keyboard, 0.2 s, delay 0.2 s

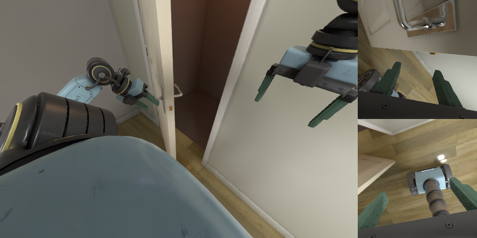R 258 188 226, 0 100 0, 64 0 -77, 110. L -121 320 402, 54 80 24, 84 -51 -19, 57. Camera 1368, 0 71 70, 100 0 0

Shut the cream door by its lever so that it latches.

L> a10 f1 w18 i1 q7 l5
